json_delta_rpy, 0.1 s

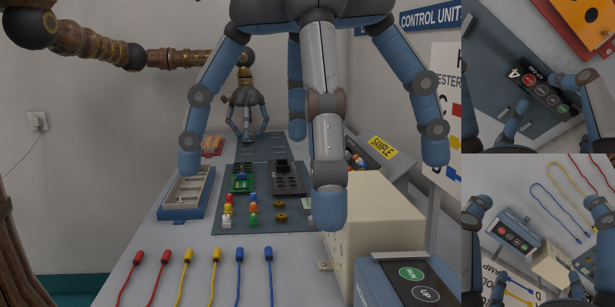R 712 -392 253, 0 0 -100, 0 100 0, 195, tips 0 -110 179, 109 0 179, 0 109 179, -109 0 179. L 605 680 30, 0 0 -100, -100 0 0, 56, tips 0 38 179, 146 0 157, 0 -37 179, -146 0 157. Base. Camera 676 -718 351, -10 96 -28, 99 8 -7

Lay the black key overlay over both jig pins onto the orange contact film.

{"left": {"position": {"x": 0.5, "y": -0.7, "z": -0.7}, "grip": 0.17, "thumb": {"thumb_x": 0.0, "thumb_y": -4.2, "thumb_z": 0.0}, "middle": {"middle_x": 0.0, "middle_y": 5.1, "middle_z": 0.1}}}
